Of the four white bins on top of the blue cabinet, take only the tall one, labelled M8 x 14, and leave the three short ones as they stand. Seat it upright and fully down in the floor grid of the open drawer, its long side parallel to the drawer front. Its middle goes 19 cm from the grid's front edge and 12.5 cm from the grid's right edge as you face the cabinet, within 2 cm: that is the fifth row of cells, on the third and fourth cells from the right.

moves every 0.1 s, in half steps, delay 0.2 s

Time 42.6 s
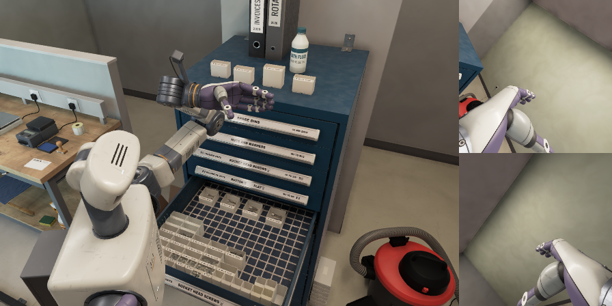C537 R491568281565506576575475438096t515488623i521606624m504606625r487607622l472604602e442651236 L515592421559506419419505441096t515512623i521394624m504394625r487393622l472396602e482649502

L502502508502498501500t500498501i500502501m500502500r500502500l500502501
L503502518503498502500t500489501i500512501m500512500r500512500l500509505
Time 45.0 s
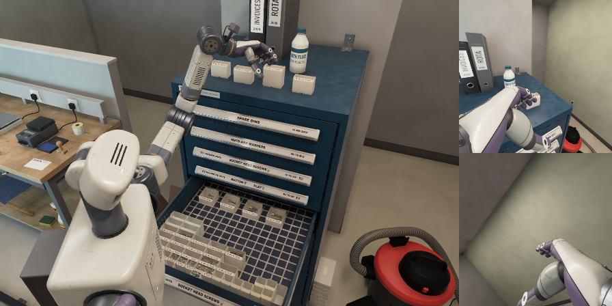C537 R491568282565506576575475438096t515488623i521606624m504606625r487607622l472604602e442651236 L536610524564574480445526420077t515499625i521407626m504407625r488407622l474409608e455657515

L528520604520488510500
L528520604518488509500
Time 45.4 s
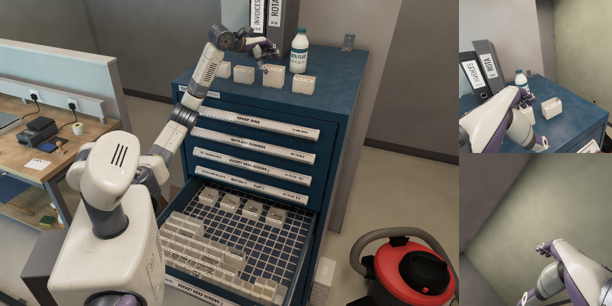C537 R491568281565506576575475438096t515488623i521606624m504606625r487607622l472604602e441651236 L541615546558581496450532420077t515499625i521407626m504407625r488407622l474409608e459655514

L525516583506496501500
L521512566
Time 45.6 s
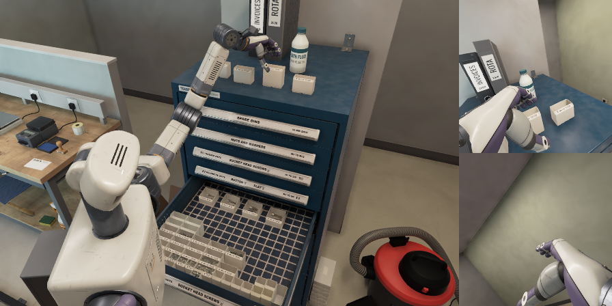C537 R491568281565506576575475438096t515488623i521606624m504606625r487607622l472604602e441651236 L544617557557583501451534420077t515499625i521407626m504407625r488407622l474409608e462654513

L518508548503498499500
L511504532
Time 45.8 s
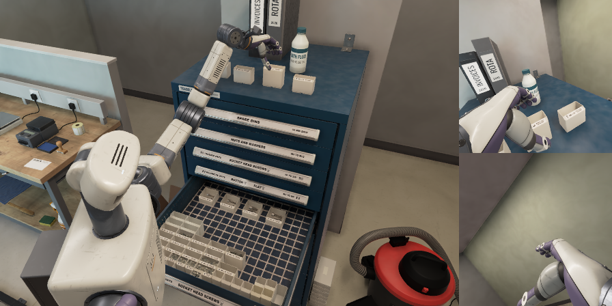C537 R491568282565506576575475438096t515488623i521606624m504606625r487607622l472604602e441651236 L546619565556583503451535420077t515499625i521407626m504407625r488407622l474409608e465652512

L506502518
L504500509
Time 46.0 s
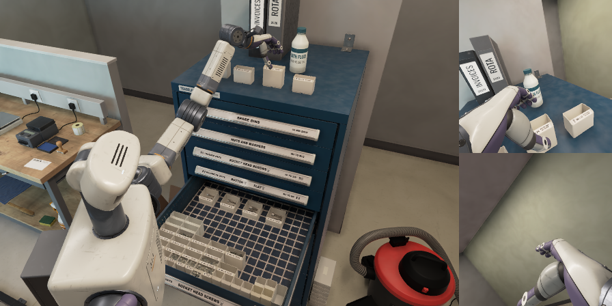C537 R491568282565506576575475438096t515488623i521606624m504606625r487607622l472604602e441651236 L548620569555583503452535420077t515499625i521407626m504407625r488407622l474409608e467650510

hold
hold
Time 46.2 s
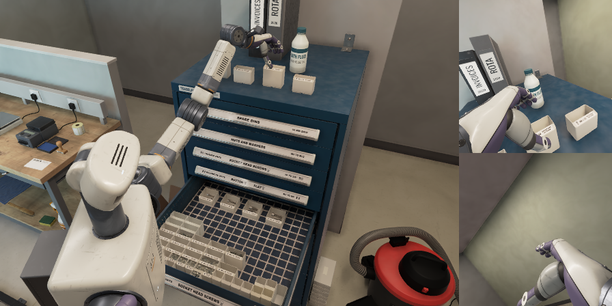C537 R491568281565506576575475438096t515488623i521606624m504606625r487607622l472604602e441652236 L548620571556583504452536420077t515499625i521407626m504407625r488407622l474409608e468649510

hold
L501504503497500501500t500497500i500504500m500505500r500505500l499503501
L500512507496500500500
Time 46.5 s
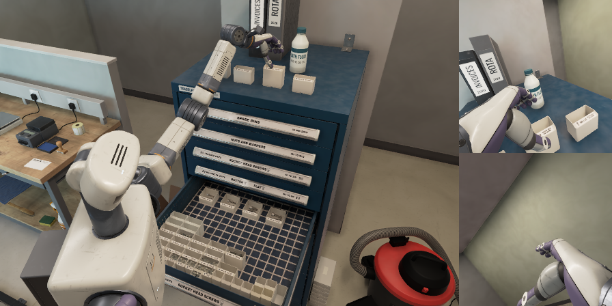C537 R491568281565506576575475438096t515488623i521606624m504606625r487607622l472604602e441651236 L548620571556583504452536420077t515499625i521407626m504407625r488407622l474409608e468649509

L501524510493498500500i500504500m500505500r500505500
L500536512491498499500t500497500i500504500m500505500r500504500
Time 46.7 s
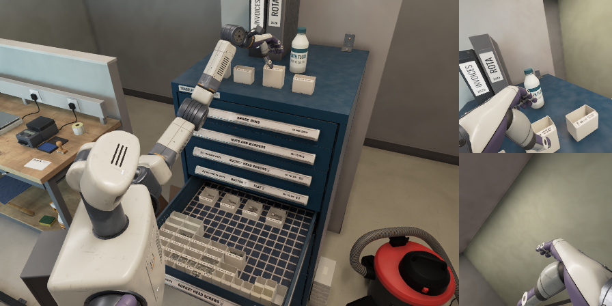C537 R491568281565506576575475438096t515488623i521606624m504606625r487607622l472604602e441651236 L548621572556583502452535419071t515497625i521410626m504410625r488410622l473413610e469648509

L501546510490498501500i500504500
L500552507490498501500t500497500m500502500l499495499
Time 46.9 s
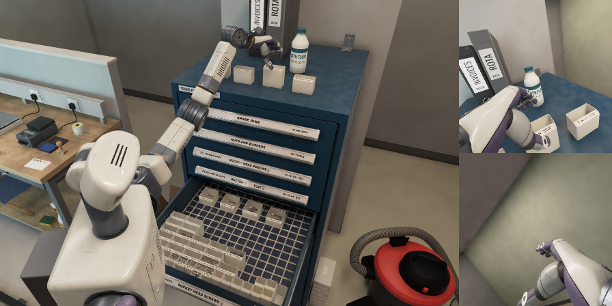C537 R491568281565506576575475438096t515488623i521606624m504606625r487607622l472604602e441651236 L548624572556583501453533418069t515496625i521411626m504412625r488412622l473414610e468649510

L501550503491500499500t500497500
L500544500491500499500t500499500i500501500m500501500
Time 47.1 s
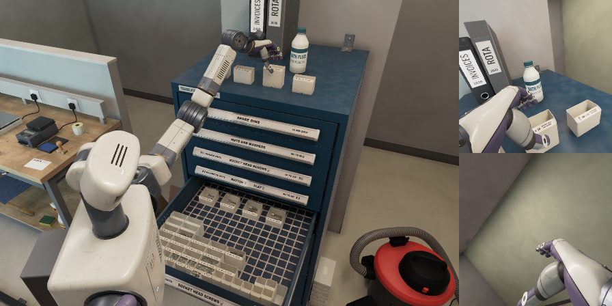C537 R491568281565506576575475438096t515488623i521606624m504606625r487607622l472604602e441651236 L548629573555583499453530417065t515494625i521414626m504415625r488414622l473415610e467651510

L500532500t500491500i500505500m500503500l500499500
L500522500t500498500i500502500m500501500l500502500e484510507
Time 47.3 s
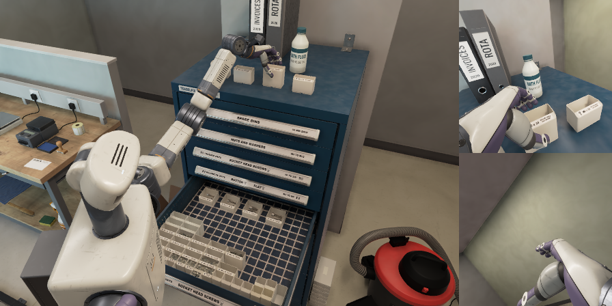C537 R491568282565506576575475438096t515488623i521606624m504606625r487607622l472604602e441651236 L548635573556583496453527416063t515493625i521415626m504415625r488414622l472410609e465656512

L500512500t500490499i500505499m500502499
L500506500t500503500i500497500m500498500l500499500
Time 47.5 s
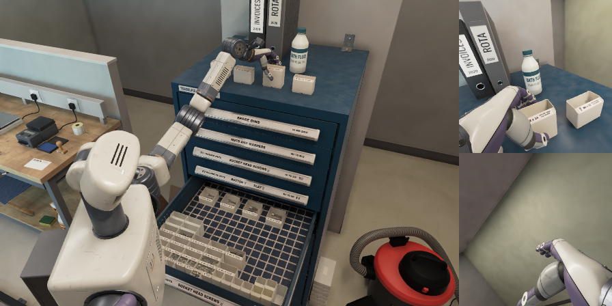C537 R491568282565506576575475438096t515488623i521606624m504606625r487607622l472604602e441651236 L548637573556583495453526415057t515489625i521417626m504417625r488414622l472410609e464657512

Li500497500l500498499
Lt500506500
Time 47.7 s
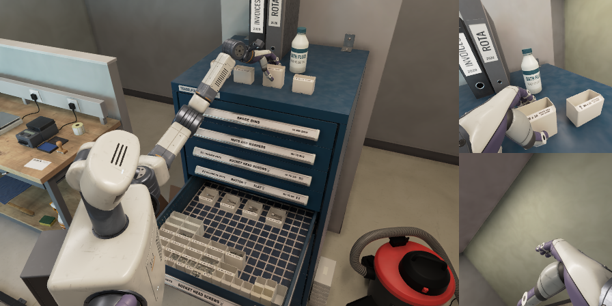C537 R491568281565506576575475438096t515488623i521606624m504606625r487607622l472604602e442651236 L548638573556583495453526415053t515486624i521419625m504417625r488414622l473414610e463658513

L500500500
hold
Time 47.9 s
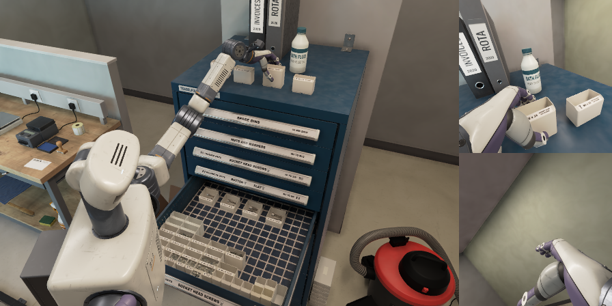C537 R491568281565506576575475438096t515488623i521606624m504606625r487607622l472604602e442651236 L548638573556583495453526415059t515490625i521416625m504415625r488414622l473414610e463658513

hold
Lt500495500i500505500m500505500r500505500l499499499
Ll499499499
Lt500495500i500505500m500505500r500505500l499498499
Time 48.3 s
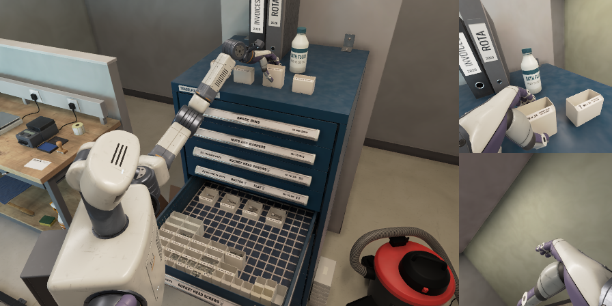C537 R491568281565506576575475438096t515488623i521606624m504606625r487607622l472604602e442651236 L548638573556583495453526415061t515491625i521415625m504415625r488414622l474416610e463658513

Lt500496500i500505500m500505500r500505500l499497498
Lt500496500i500505500m500505500r500505500l499496498
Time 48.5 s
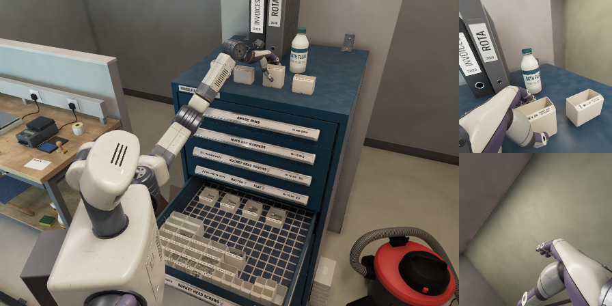C537 R491568281565506576575475438096t515488623i521606624m504606625r487607622l472604602e442651236 L548638573556583495453526415053t515488625i521420625m504419625r488418622l473418611e463658513

Lt500496500i500505500m500505500r500505500l499493498
Lt500496500i500505500m500505500r500505500l499492498
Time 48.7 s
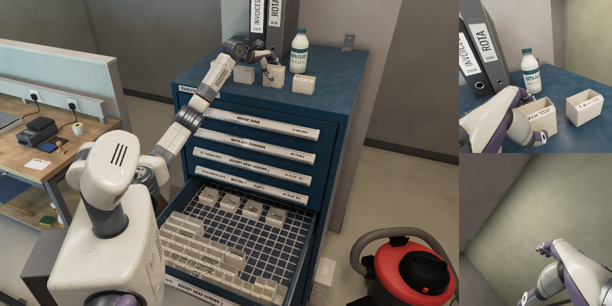C537 R491568281565506576575475438096t515488623i521606624m504606625r487607622l472604602e442651236 L548638573556583495453526415048t515485625i521422625m504422625r488421622l473418611e463658513

Lt500496500i500505500m500505500r500505500
Lt500501500i500501500m500505500r500505500
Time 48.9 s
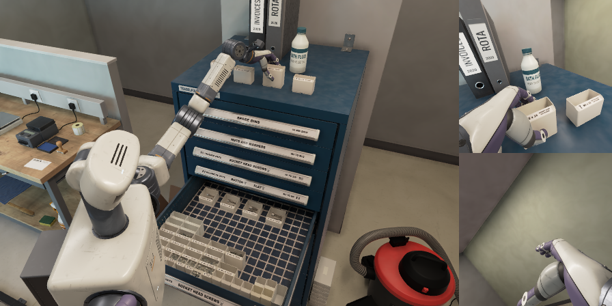C537 R491568281565506576575475438096t515488623i521606624m504606625r487607622l472604602e442651236 L548638573556583495453526415044t515484625i521425625m504424625r488424622l473417611e463658513

Lt500501500i500499500m500505500r500505500
Lm500505500r500505500
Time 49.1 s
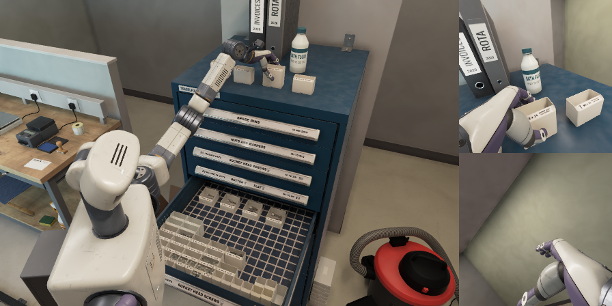C537 R491568281565506576575475438096t515488623i521606624m504606625r487607622l472604602e442651236 L548638573556583495453526415041t515483625i521426626m504427625r488427622l473412609e463658513

Lt500494499i500503499m500500499r500504500
Lt500486498i500508499m500501499
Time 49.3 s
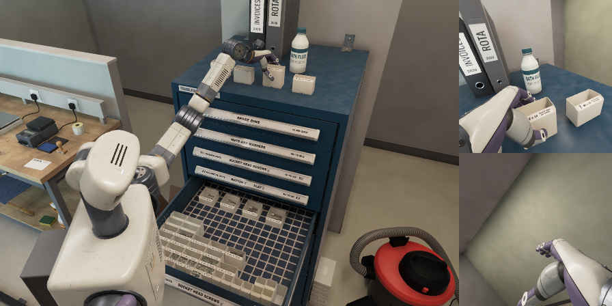C537 R491568281565506576575475438096t515488623i521606624m504606625r487607622l472604602e442651236 L548638573556583495453526415041t515484625i521426626m504430626r488430622l472410609e463658513

Lt501480496i500511498m500503498
L500498500t501480496m500505498r500503499
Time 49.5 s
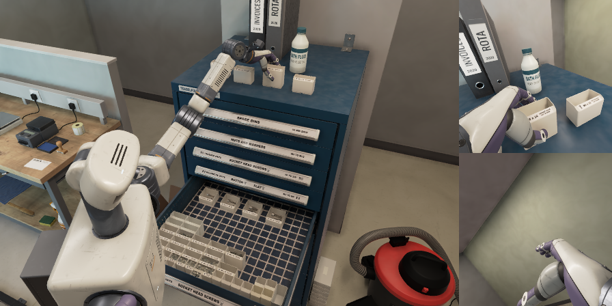C537 R491568281565506576575475438096t515488623i521606624m504606625r487607622l472604602e442651236 L548638573556583495453526415040t515484625i521426625m504431626r488433622l472410609e463658513

L500494500i500511498m500506498r500504499
L500486500
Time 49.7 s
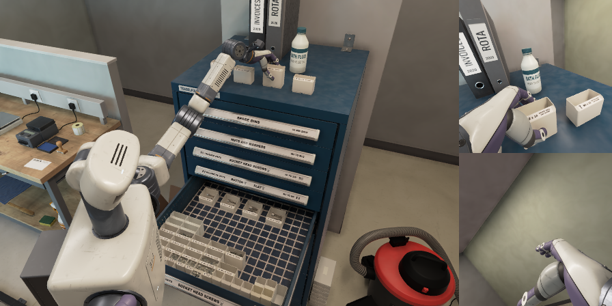C537 R491568281565506576575475438096t515488623i521606624m504606625r487607622l472604602e442651236 L548638573556583495453526415038t515482624i521427625m504430625r488433622l472410609e463658513

L498476499
L498466496m500505499
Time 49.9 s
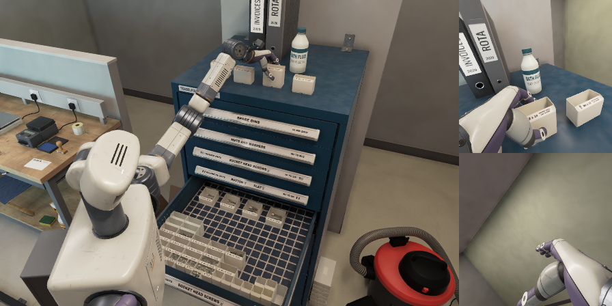C537 R491568281565506576575475438096t515488623i521606624m504606625r487607622l472604602e442651236 L548637573555583495453526415037t516481624i521427625m504430625r488433622l472410609e463657513

L497458493
L497458489
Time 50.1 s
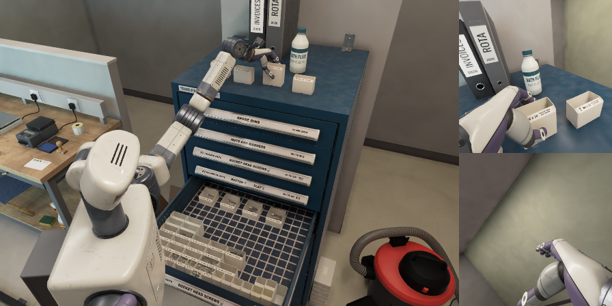C537 R491568282565506576575475438096t515488623i521606624m504606625r487607622l472604602e442651236 L548634573556583495453526415037t516481624i521428625m504431625r487433622l472410609e465655512

L494464487
L495476490
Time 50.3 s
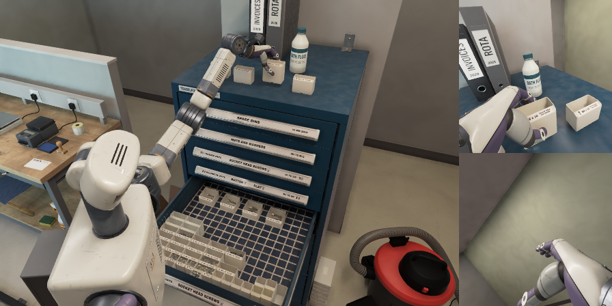C537 R491568282565506576575475438096t515488623i521606624m504606625r487607622l472604602e442651236 L548631573556583495453526416037t516481624i521428625m504431625r487433622l472410609e466653511

L496488495
L499496497
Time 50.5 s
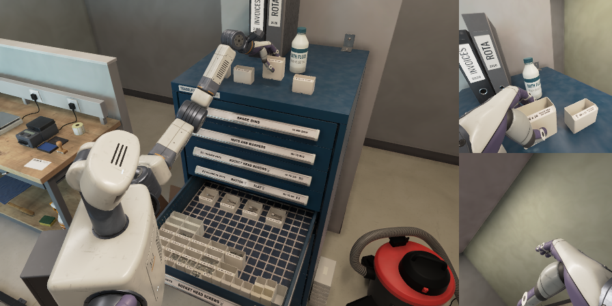C537 R491568281565506576575475438096t515488623i521606624m504606625r487607622l472604602e442651236 L548627571556583495453526415037t516481624i521428625m504431625r487433622l472410609e467651510

hold
hold
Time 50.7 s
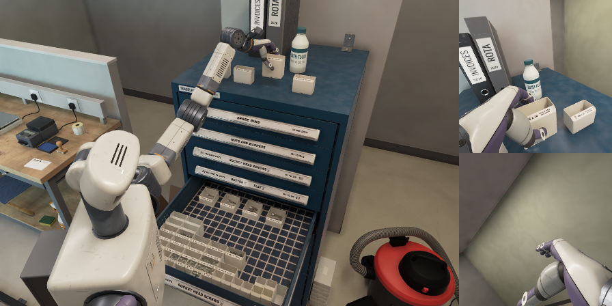C537 R491568281565506576575475438096t515488623i521606624m504606625r487607622l472604602e442651236 L547626571556583495453526415037t516481624i521428625m504431625r487433622l472410609e467650510

L500500500
hold
L498500499
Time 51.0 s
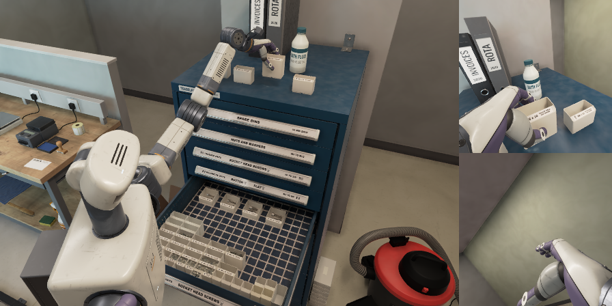C537 R491568281565506576575475438096t515488623i521606624m504606625r487607622l472604602e442651236 L547626571556583495453526415037t516481624i521428625m504431625r487433622l472410609e467650510

L495500492
L492500483500502500500
L484498465500504500500
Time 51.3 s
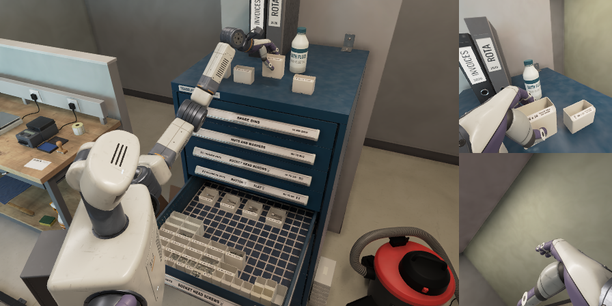C537 R491568281565506576575475438096t515488623i521606624m504606625r487607622l472604602e442651236 L547626570556583495453526415037t516481624i521428625m504431625r487433622l472410609e467650510

L477496446500506500500
L468494425498508499500
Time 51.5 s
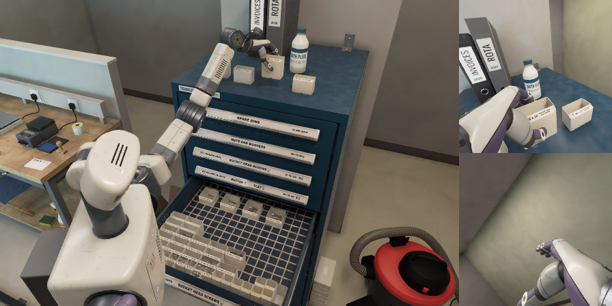C537 R491568282565506576575475438096t515488623i521606624m504606625r487607622l472604602e442651236 L546626568556583494453526416037t516481624i521428625m504431625r487433622l472410609e466651511

L464494408498510499500
L466494395499512502500e444520515
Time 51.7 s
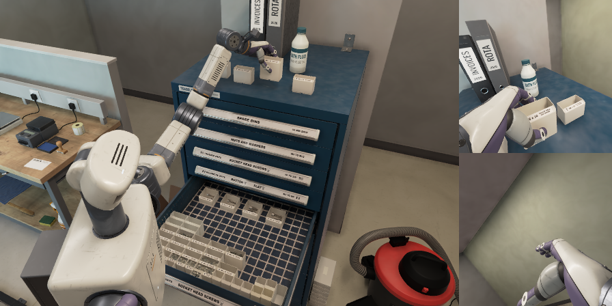C537 R491568282565507576575475438096t515488623i521606624m504606625r487607622l472604602e442651236 L544626562555583494451526417037t516481624i521428625m504431625r487433622l472410609e463655513

L471496386499514502500
L478500382499514502500
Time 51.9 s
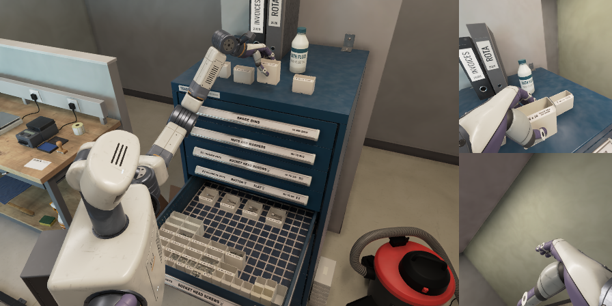C537 R491568282565506576575475438096t515488623i521606624m504606625r487607622l472604602e442651236 L540625553556583492449526418037t516481624i521428625m504431625r487433622l472410609e457658515

L485506378497516501500
L490516382497516501500
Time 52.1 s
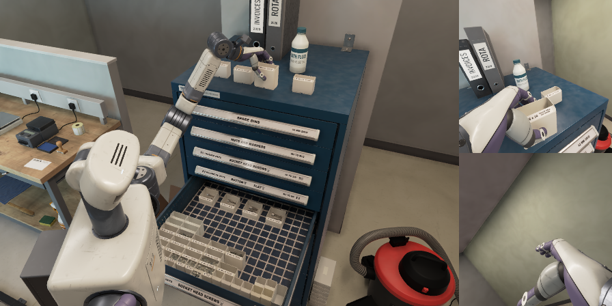C537 R491568282565506576575475438096t515488623i521606624m504606625r487607622l472604602e442651236 L537625541555583489445526421037t516481624i521428625m504431625r487433622l472410609e452659516

L492528385497516501500
L498542391499516502500
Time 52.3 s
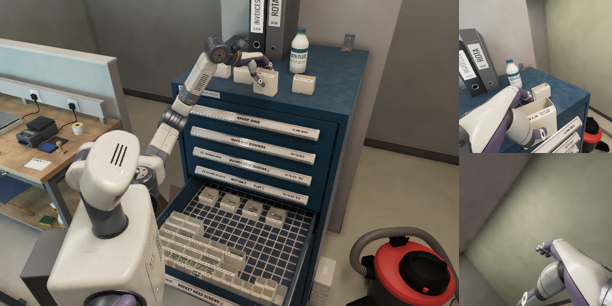C537 R491568281565506576575475438096t515488623i521606624m504606625r487607622l472604602e442651236 L536625529554583486441526424037t516481624i521428625m504431625r487433622l472410609e448660517

L502556396500516500500
L507570404498514499500
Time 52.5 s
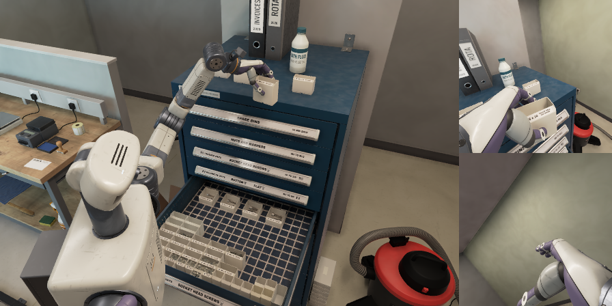C537 R491568281565506576575475438096t515488623i521606624m504606625r487607622l472604602e442651236 L535629517553583483437526427037t516481624i521428625m504431625r487433622l472410609e445661517

L511582416497512501500
L517590426497512501500t500481496i499510498
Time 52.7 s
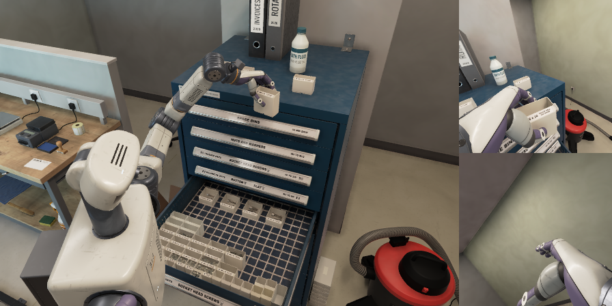C537 R491568281565506576575475438096t515488623i521606624m504606625r487607622l472604602e442651236 L535635507552583481433526430037t516481624i521428625m504431625r487433622l472410609e440662518

L520598437497510501500
L522606448500508500500
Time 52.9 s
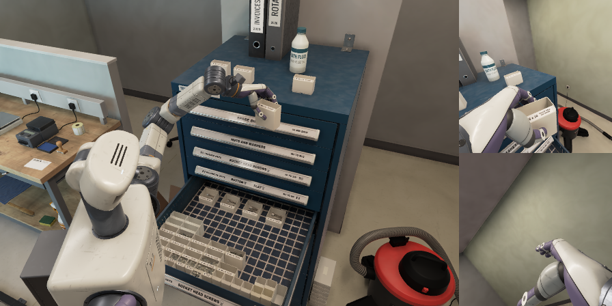C537 R491568281565506576575475438096t515488623i521606624m504606625r487607622l472604602e442651236 L536643498551583479431525432037t516481624i521428625m504431625r487433622l472410609e434661518

L523608455500506500500
L520610459
